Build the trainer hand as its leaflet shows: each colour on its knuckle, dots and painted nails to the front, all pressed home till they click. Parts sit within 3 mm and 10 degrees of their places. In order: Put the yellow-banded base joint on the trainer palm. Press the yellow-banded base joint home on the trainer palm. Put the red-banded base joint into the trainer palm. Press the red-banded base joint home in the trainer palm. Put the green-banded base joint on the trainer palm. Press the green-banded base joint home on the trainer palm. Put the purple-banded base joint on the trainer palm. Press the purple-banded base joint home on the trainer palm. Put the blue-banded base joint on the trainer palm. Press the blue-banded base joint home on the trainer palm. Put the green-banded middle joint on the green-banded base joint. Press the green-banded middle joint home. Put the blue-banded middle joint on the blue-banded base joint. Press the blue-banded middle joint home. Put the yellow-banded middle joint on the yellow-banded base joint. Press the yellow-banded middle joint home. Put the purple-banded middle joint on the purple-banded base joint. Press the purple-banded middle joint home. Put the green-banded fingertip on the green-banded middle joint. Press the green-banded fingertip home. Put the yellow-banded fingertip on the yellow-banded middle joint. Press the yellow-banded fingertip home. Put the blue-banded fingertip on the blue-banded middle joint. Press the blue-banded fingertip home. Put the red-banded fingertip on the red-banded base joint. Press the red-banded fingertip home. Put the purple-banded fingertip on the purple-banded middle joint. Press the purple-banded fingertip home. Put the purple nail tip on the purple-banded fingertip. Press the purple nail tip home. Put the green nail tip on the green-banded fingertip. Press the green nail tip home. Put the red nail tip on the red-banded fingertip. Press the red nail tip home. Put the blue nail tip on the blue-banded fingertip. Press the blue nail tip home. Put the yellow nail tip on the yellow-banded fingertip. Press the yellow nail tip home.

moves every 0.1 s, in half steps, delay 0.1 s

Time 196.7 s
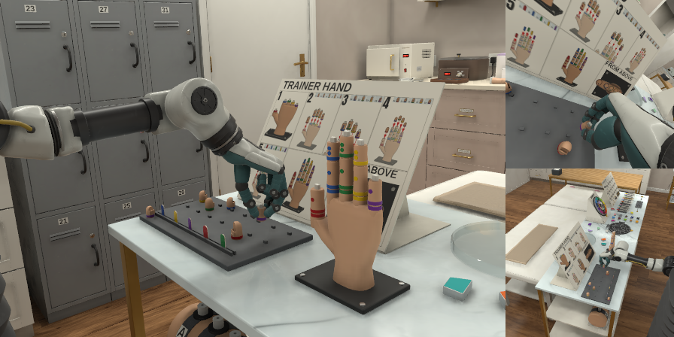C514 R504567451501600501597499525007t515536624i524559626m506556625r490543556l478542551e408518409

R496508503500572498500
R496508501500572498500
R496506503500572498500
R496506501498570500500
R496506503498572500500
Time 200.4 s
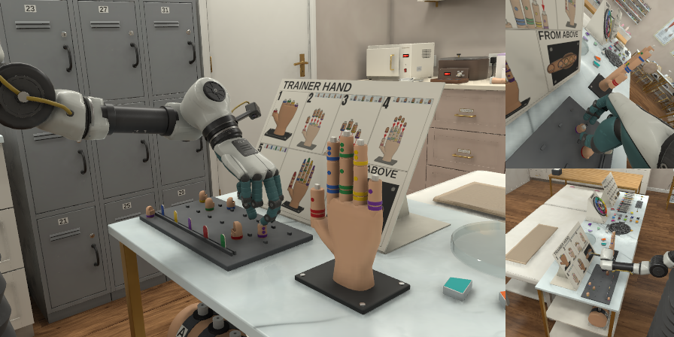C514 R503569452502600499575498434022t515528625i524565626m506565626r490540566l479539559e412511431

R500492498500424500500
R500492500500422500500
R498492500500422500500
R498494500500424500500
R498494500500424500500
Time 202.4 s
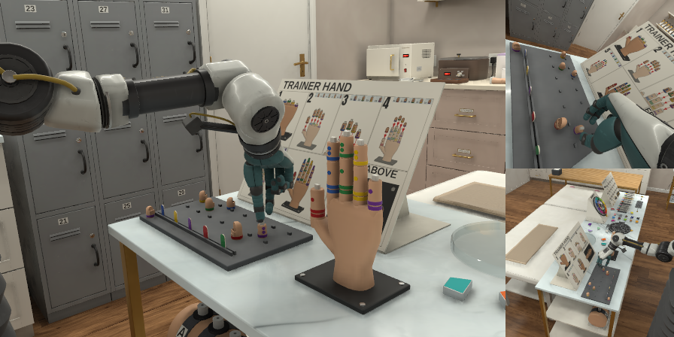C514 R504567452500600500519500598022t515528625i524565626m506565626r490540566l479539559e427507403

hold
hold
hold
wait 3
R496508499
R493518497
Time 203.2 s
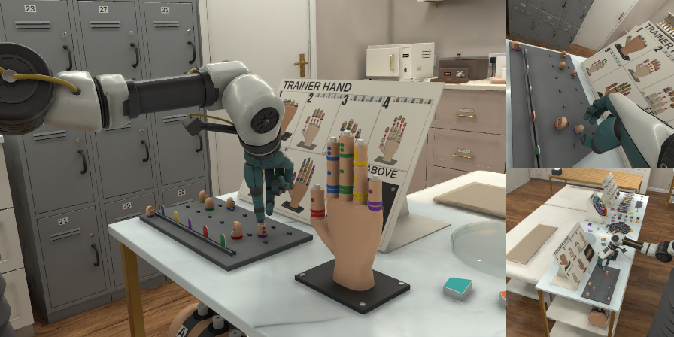C514 R504567452500600500519500598022t515528625i524565626m506565626r490540566l479539559e427507403

R493526497
R496524499498500500500
R496520501
R498512502
hold
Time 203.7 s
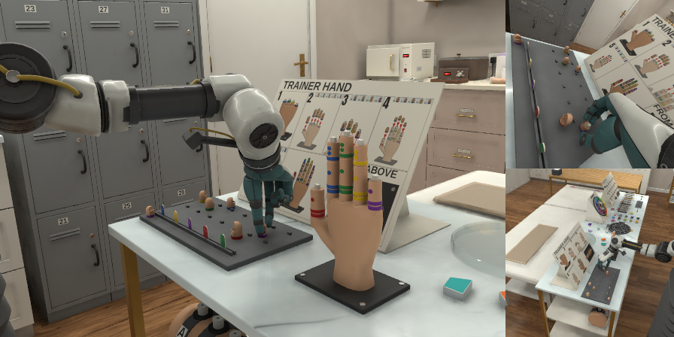C514 R504573451500600500519501598022t515528625i524565626m506565626r490540566l479539559e428507405

R498498500
hold
hold
Rt500506500i500494500m500494500
hold
Rt500506500i500493500m500494500
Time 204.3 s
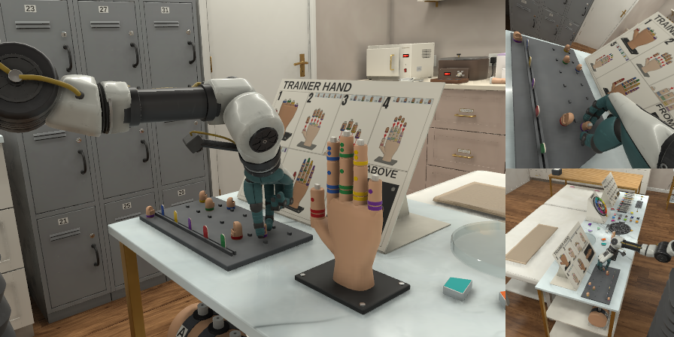C514 R504574451500600499519501598017t515531625i524563626m506562626r490540566l479539559e428507406

Rt500505500i500493500m500494500
Rt500500499m500494499
Rt500505498i499497498m500498498
Rt501512496i499496497m500497497r500500498l500500498
Rt502518494i499495497m500496497r500500497
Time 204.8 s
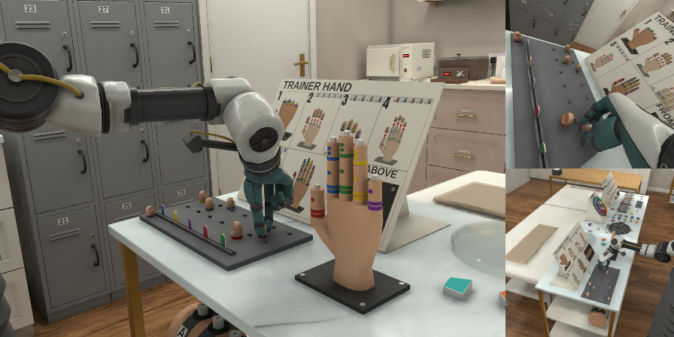C514 R504574451500600499519501598010t515532625i524557626m506557625r490540566l479539559e428507406

Rm500494498r500500497l500500497
Rt502514495i498493497m500493497r500500497
R496492501t501513496i498492497r500500497l501501498
R496486501r500500497l501501498
R498476500
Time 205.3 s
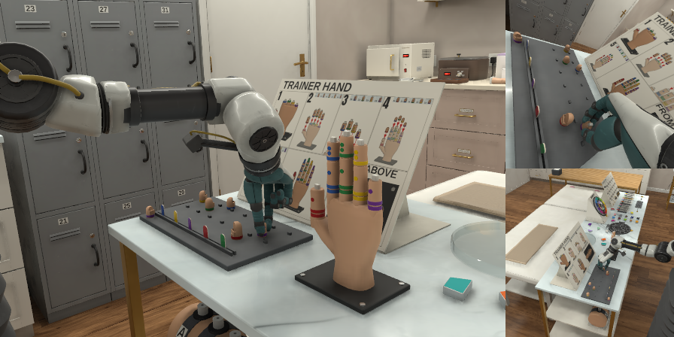C514 R504574451500600499519501598008t515535624i524558625m506558625r490540561l479540555e428507406

R498466500t502513496r500500497l500500498
R498458500
R496454499r500501497l500500498
R498462498
R498478500
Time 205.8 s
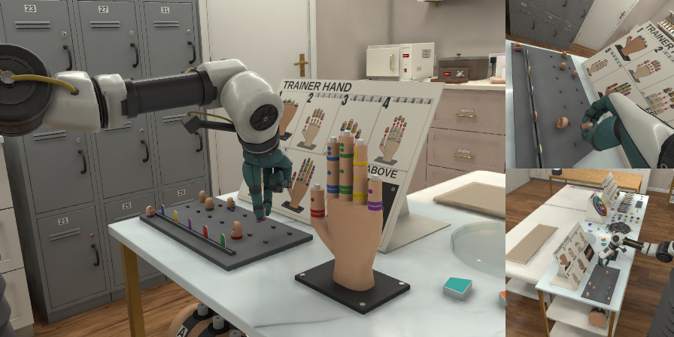C514 R504566451500600499519501598008t515535624i524558625m506558625r490541558l479540553e427507403

Rr499501499l500501499
hold
hold
R498474498r500502499
R501452494502502500500
R507430486502514500500
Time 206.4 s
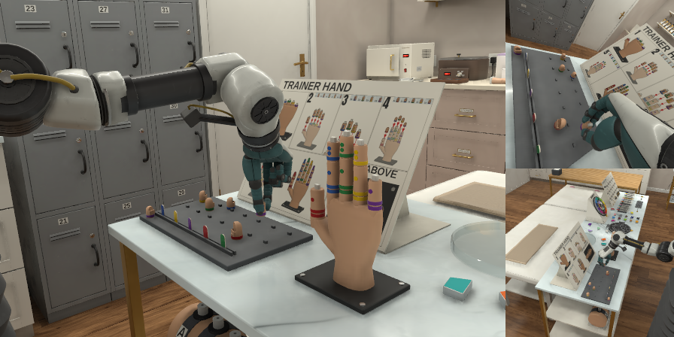C514 R504563451500600499519501598008t515535624i524558625m506558625r490542556l478541551e427507402

R512422477500528500500
R522416467500536500500
R530416455500540500500
R538422445500542498500
R541428439500544498500
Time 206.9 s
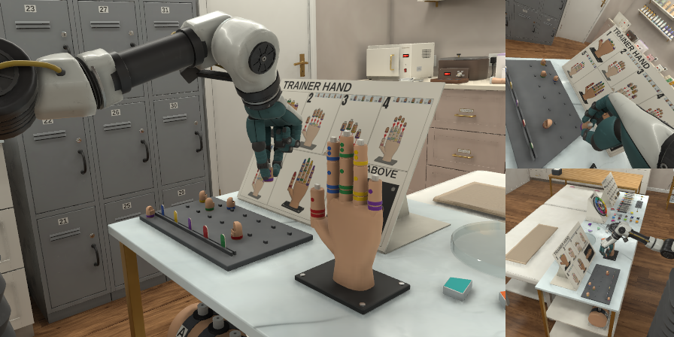C514 R508545445500600500540500592008t515535624i524558625m506558625r490543556l478541551e428505392

R544432436500542498500
R544432436500542500500
R546434434500542498500
R546436434500542498500
R548440433500542498500
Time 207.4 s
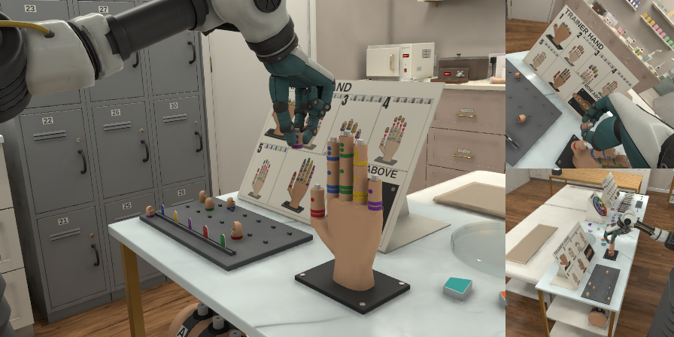C514 R519529429501600500570500571008t515535624i524558625m506558625r490543556l478541551e432498380

R547442431500542498500
R549450429500542498500
R552460426498542498500
R551488429498542498500
R546518434498542498500
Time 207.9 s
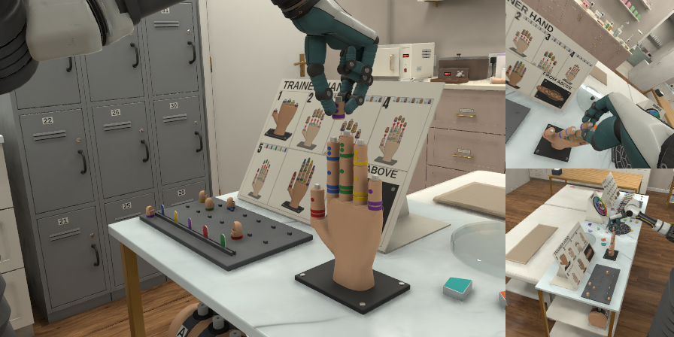C514 R532517412502600499591499542008t515535624i524558625m506558625r490543556l478541551e437490375

R533544451498538498500
R517554474498530498500
R504550491498518498500t503514496
R498536498
R496520499500502500500
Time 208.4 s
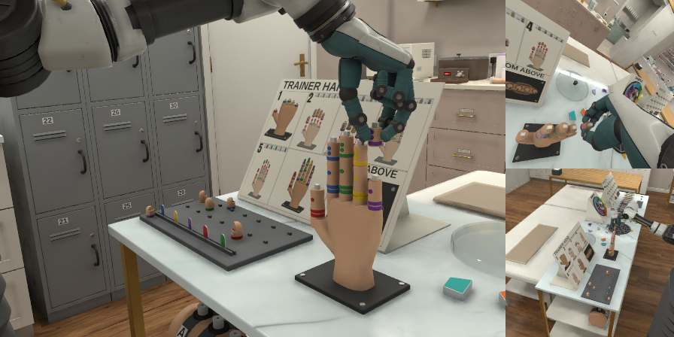C514 R540526401502600498599499515008t515535624i524558625m506558625r490543556l478541551e438492380

R496510501
hold
hold
R498494500
hold
hold
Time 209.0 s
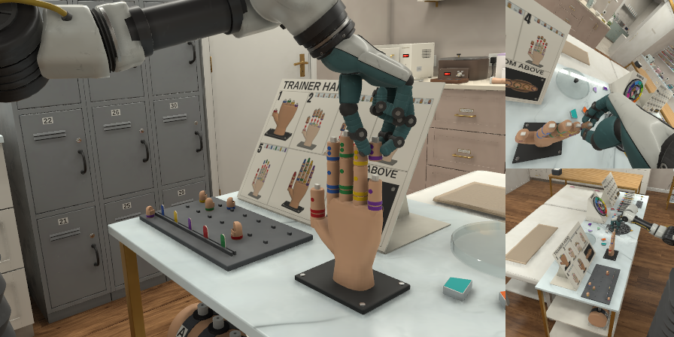C514 R540530401502600498599499514008t516535624i524558625m506558625r490543556l478541551e437493381

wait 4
R496502501500502498500
R496506501
R494510501502502498500
R496510501502502498500
R494512501
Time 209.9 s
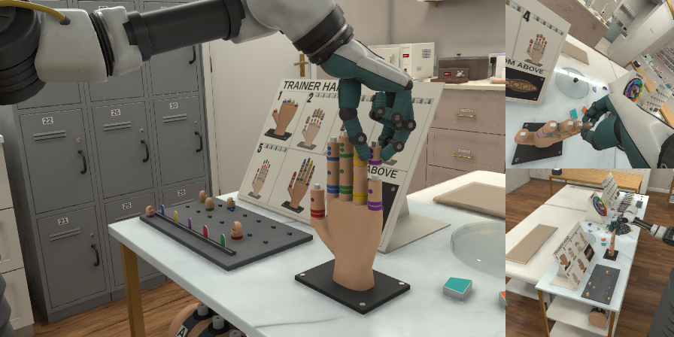C514 R540531401503600498599497513008t516535624i524558625m506558625r490543556l478541551e436494381

R496510501500502498500
R496508501
R498506500
R496504501
R496502503
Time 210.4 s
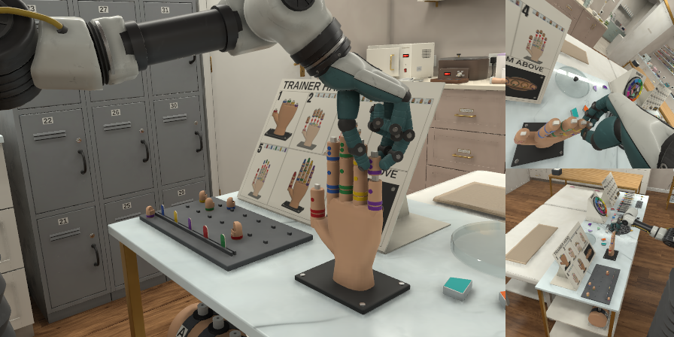C514 R540534401504600498599497512008t516535624i524558625m506558625r490543556l478541551e435495381

R496504503
R498504500
hold
hold
hold
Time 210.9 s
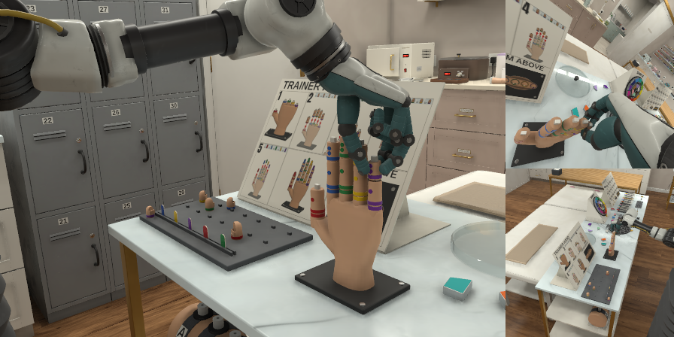C514 R540536401504600498599497512008t516535624i525558625m506558625r490543556l478541551e435495382

hold
hold
hold
R496496503
hold
hold
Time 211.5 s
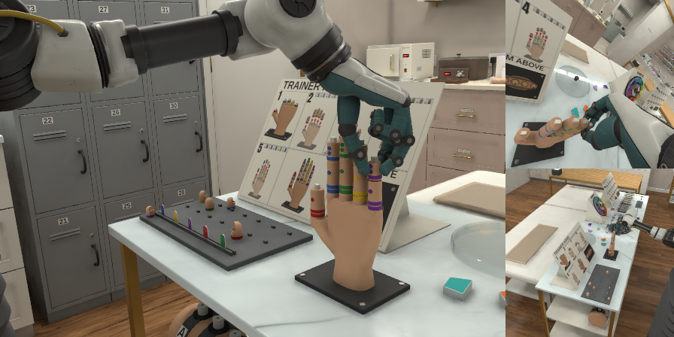C514 R540536401504600498599496512008t516535624i524558625m506558625r490543556l478541551e435496382

Rt500507498i499496499m500497499
Rt500499500i500499500m500499500
Rt500498500i500502500m500502500
R496496501t500496500i500504500m500504500
Rt500494500i500506500m500507500r500499502l500499502
Rt500495500i499506500m500507500r500497503l500499504
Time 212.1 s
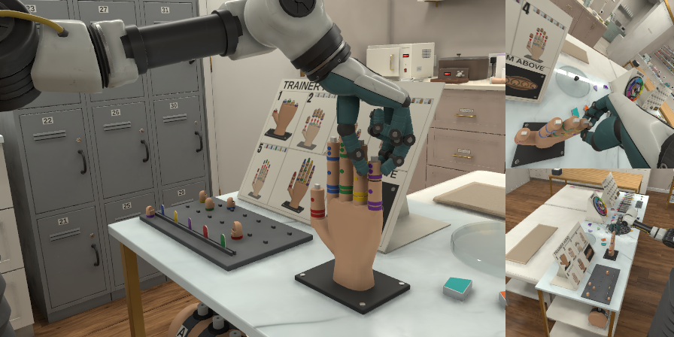C514 R540536401504600498599496512012t516533624i525561626m506560625r490543556l478541551e435496382

Rt499497500i499503500m500504500r500499505l500499503
Rm500501500r500499503l501499505
R496490501m500499500
R496478501r500501504l501499504
R498468500r500501504l500500502
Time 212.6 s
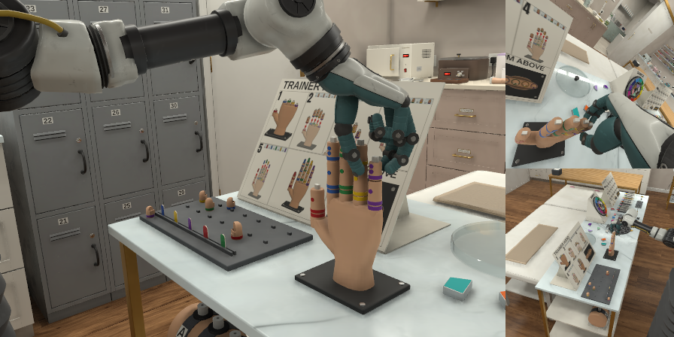C514 R540536401504600498599497512023t515528624i524566626m506566625r490541561l479540557e435496381

R498460500500500502500
R505462503503500504500r500499501
R517472503503500504500r500499501
R523484503503500504500
R524492505r500499501
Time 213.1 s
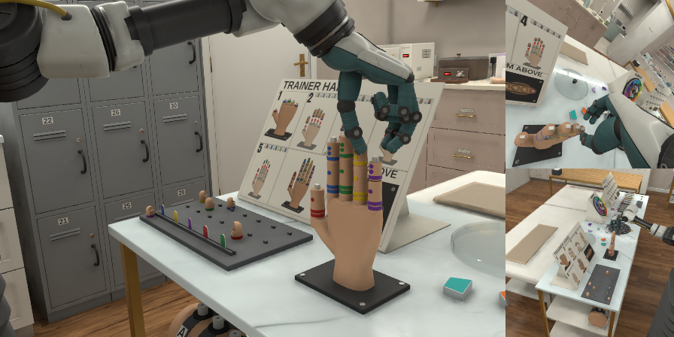C514 R541528401502600499599498512022t515528624i524566626m506565625r490541565l478539559e438493382

R515498505500500502500
R507502503
R498504500
R496504499
R496508499
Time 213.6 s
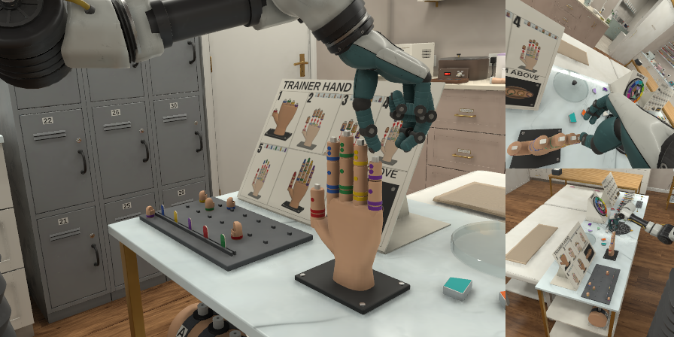C514 R545529402500600500599500512022t515528624i524566626m506565625r490540566l478539559e441490387

R496510501
R496514501
R496516501
R496520499
R496520499
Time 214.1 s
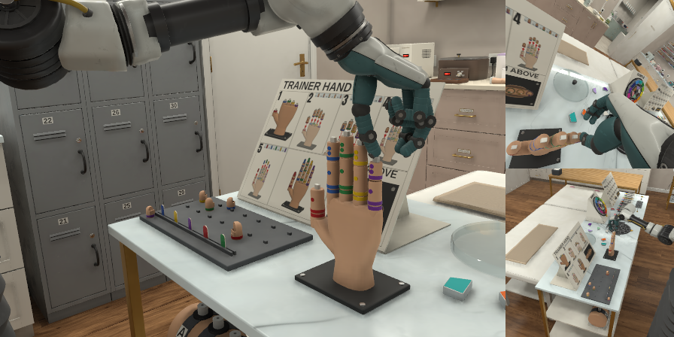C514 R545530402501600500599499512022t515528624i524566626m506565625r490540566l478539559e441491387

R496520499
hold
Rt500499501
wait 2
R494520501
Rt499498501
R494520501
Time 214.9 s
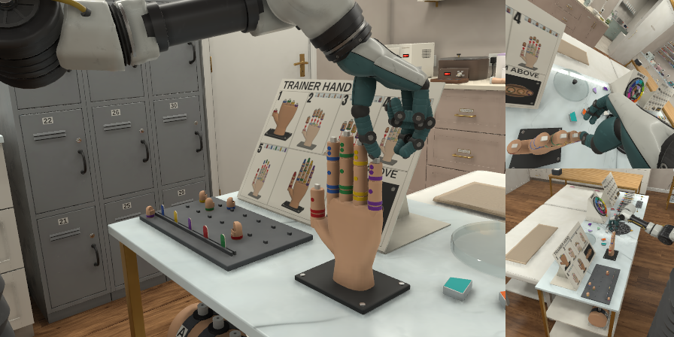C514 R544531401501600500599499512021t515530624i524566626m506565625r490540566l478539559e441491387

R496518501t499497501
R498512500
R500504502t499496501
R500492502
R498478502
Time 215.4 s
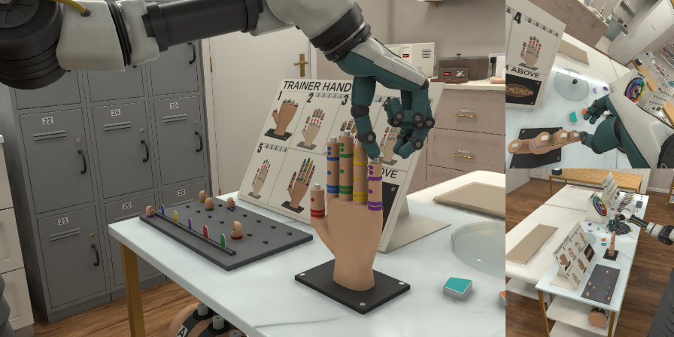C514 R544531401500600500599500512021t515529624i524566626m506565625r490540566l478539559e441491387

R496462501
R494452501t500501500
R494456501
R494464501
R496478501
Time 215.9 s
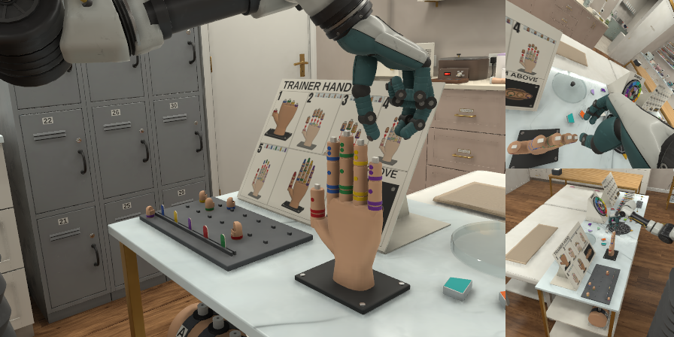C514 R545524401501600500599499512023t515527625i524566626m506565625r490540566l478539559e442489385

hold
hold
hold
hold
B500498504
B499493518
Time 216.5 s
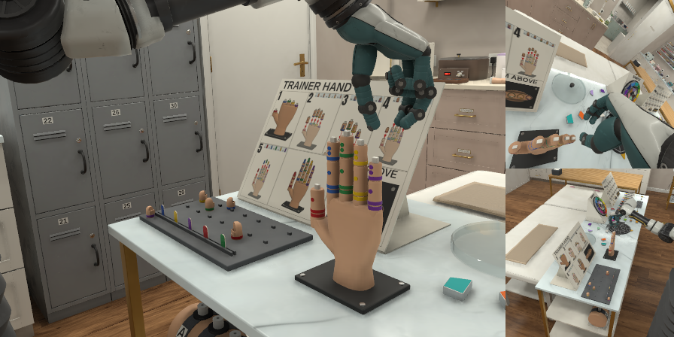C514 R545521401501600500599499512023t515528625i524566626m506565625r490540566l478539559e442489385

B499485536
B499479552
B499475560
B499475562
B499478554
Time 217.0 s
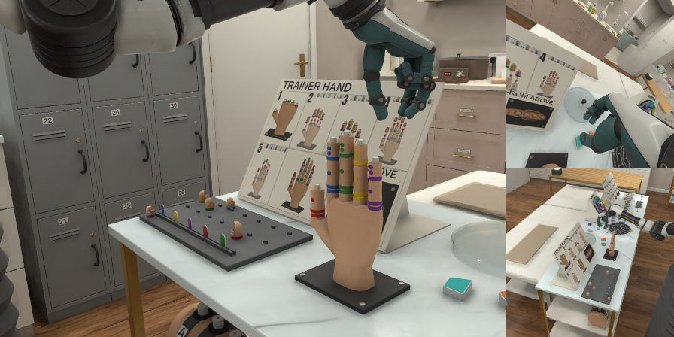C514 R554522425500600500596499528023t515528625i524566626m506565625r490540566l478539559e453489392

B499484541
B499492522
hold
hold
hold
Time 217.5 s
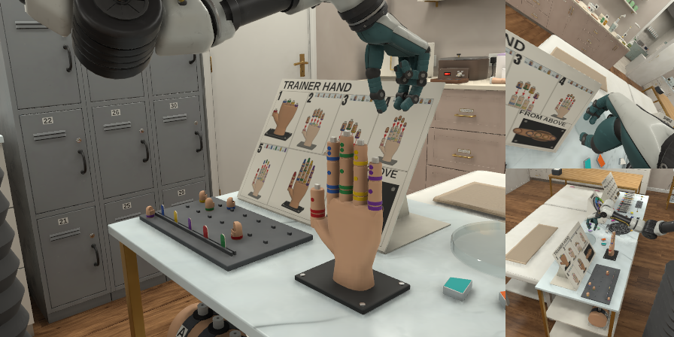C514 R557521442501600500593499537023t515528625i524566626m506565625r490540566l478539559e462489399

hold
hold
hold
hold
hold
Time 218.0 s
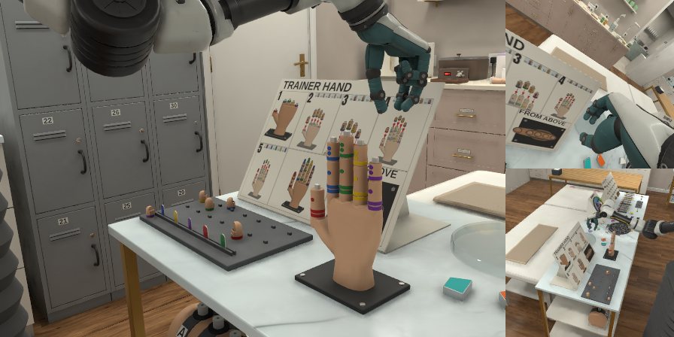C514 R557522441500600500593500537023t515528625i524566626m506565625r490540566l478539559e462489399

hold
hold
R482498510500492500500
R466504521498482498500
R447512531498468498500
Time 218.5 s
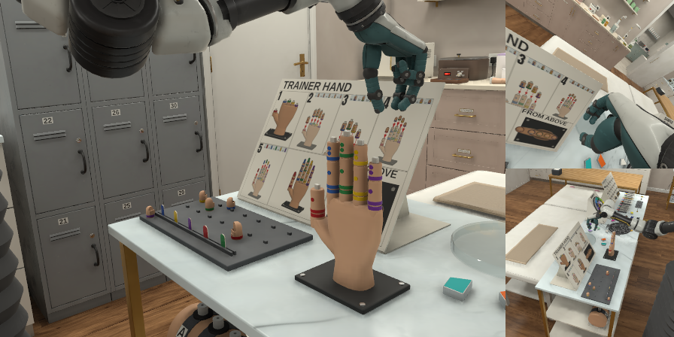C514 R555522442501600500592499540023t515528625i524566626m506565625r490540566l478539559e462489399

R436522537498454498500
R431530541495444497500
R425536544495440497500
R426538546497438496500
R424540548497436496500
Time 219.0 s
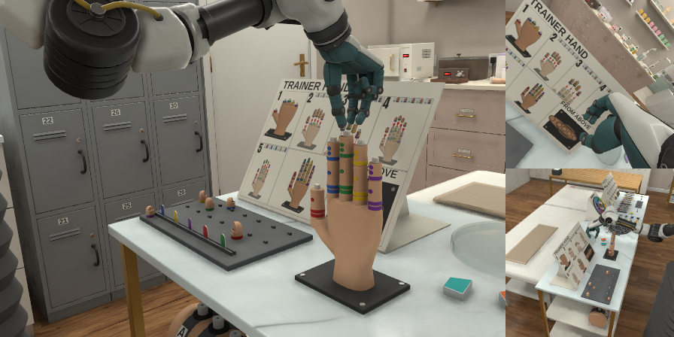C514 R540529452504600497568500574023t515528625i524566626m506565625r490540566l478539559e457494393

R424538548497436496500
R422538548497438496500
R424538546499438496500
R424540546499438496500
R425538544499438496500
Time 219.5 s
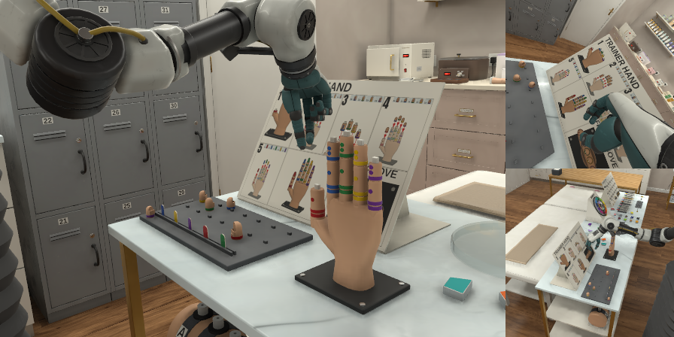C514 R522539463509600498521500598023t515528625i524566626m506565625r490540566l478539559e452500393

R426538546501436494500
R426538546501436494500
R426538546501438496500
R426538546501438496500
R426536546503438495500
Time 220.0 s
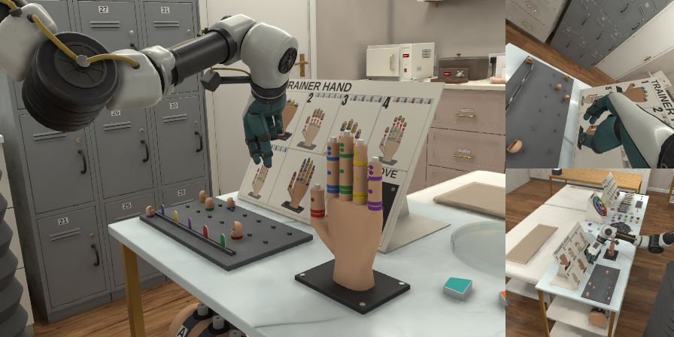C514 R505549475513599505468500595023t515528625i524566626m506565625r490540566l478539559e446505401

R425538544503438495500
R425538544503438495500
R427540543503438495500
R429538543504438497500
R438536537504444497500
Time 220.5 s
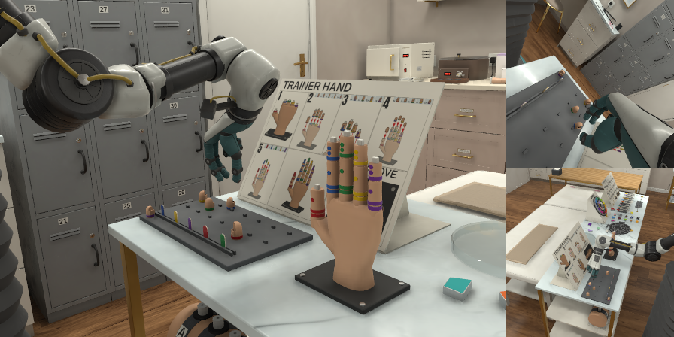C514 R487560486512598514425500566023t515528625i524566626m506565625r490540566l478539559e440509416

R449530531504456497500
R462526522502470498500
R472520514500484500500
R485512507500494500500
R495504503
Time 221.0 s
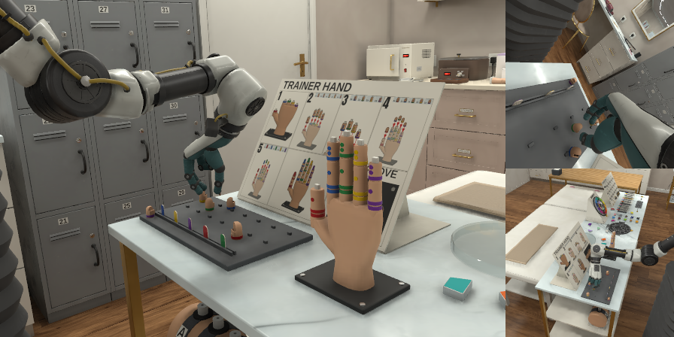C514 R477567492508598519409500542023t515528625i524566626m506565625r490540566l478539559e436508428

R498500500
hold
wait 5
R498508498
R499518496
R500526498500498500500
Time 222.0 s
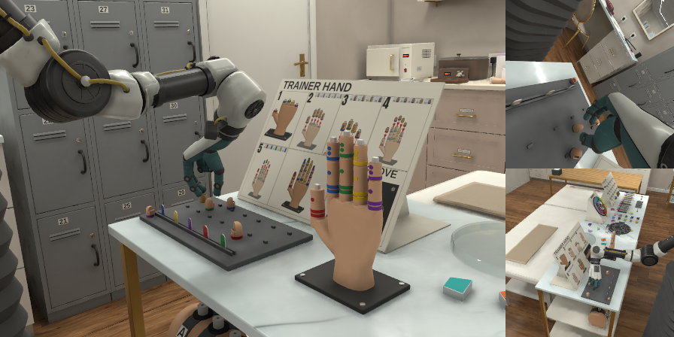C514 R477569492509598519409500542023t515528625i524566626m506565625r490540566l478539559e435508428

R500524498
R498518500
R498510500
R496504501
hold
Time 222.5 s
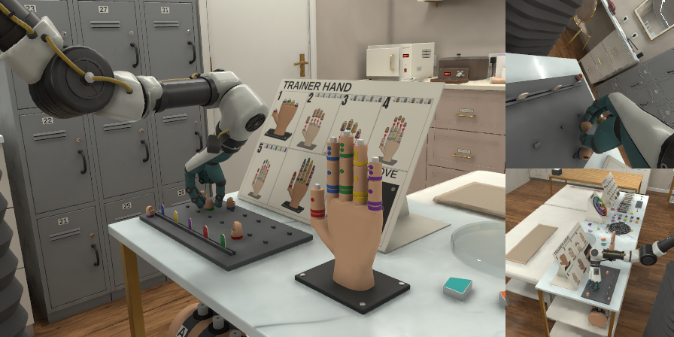C514 R477574492508598519409500541023t515528625i524566626m506565625r490540566l478539559e436507430

hold
hold
Rt500507500i500494500m500495500
hold
Rt500507500i500494500m500495500
Ri500496500m500495500
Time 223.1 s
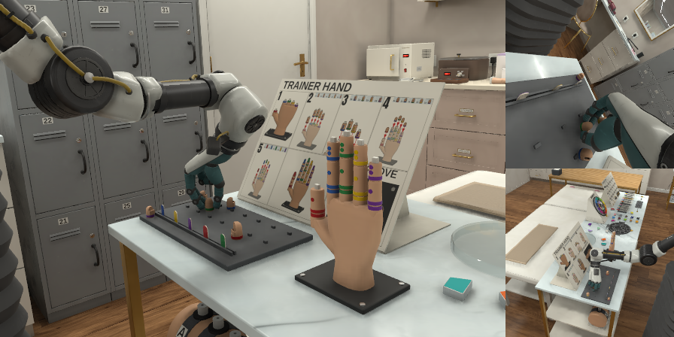C514 R477575492508598519409500541014t515532625i524561626m506562625r490540566l478539559e436507430

Rt500501499i500499499m500497500
Rt501508497i499496498m500498498
Rt501514495i499494498m500496497r500500497l501500498
hold
Rt501512497r500500497l501500497
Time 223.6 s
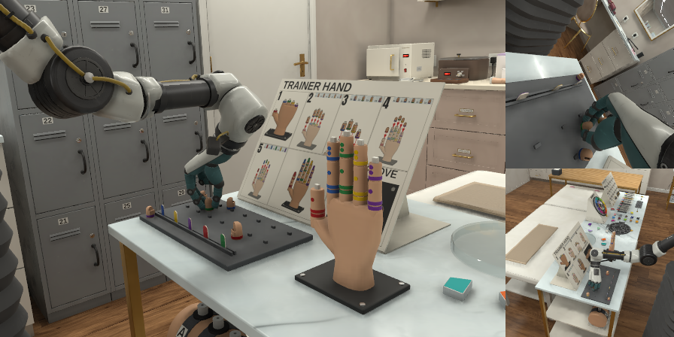C514 R477575492508598519409500541010t515535624i524560626m506560625r490540564l479540558e436507430

Rt501511497r500500497
R498494500m499495498r500500497l500500498
R498488500r500500497l500500498
R498480498
R498472498t502511497r500501497l500501498
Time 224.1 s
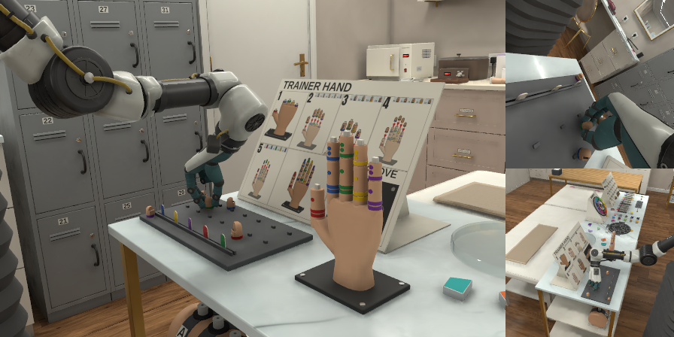C514 R477574492508598519409500541010t515535624i524560626m506560625r490540560l479540555e436507430

R498464498
R498456500l500501498
R498458498i498494498r500501498l500501498
R498470498
Ri498493498m500494498r499501499
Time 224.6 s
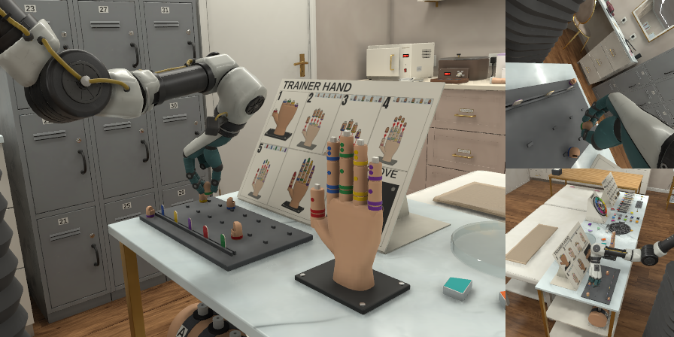C514 R477565492509598519409500541010t515535625i524560626m506560625r490541557l478541552e436508428

Rt501512497r499502499
Rt501512496
Rt501513496
hold
hold
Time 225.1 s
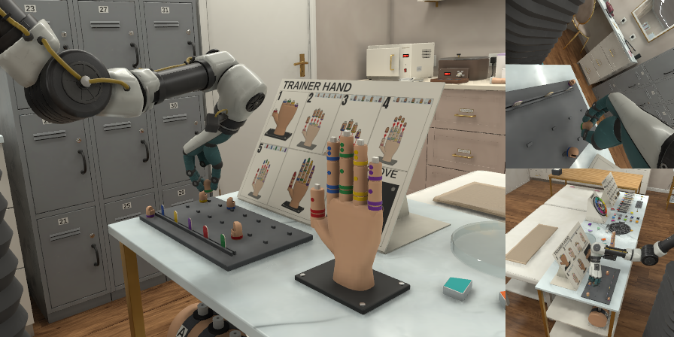C514 R477565492508598519409500541010t515535625i523560626m506560625r490543556l478542551e436508427

R498496502i499492497m500494497
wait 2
R498498498
hold
Rt502514495
R501490494500506498500
R507480484500514500500t502515495
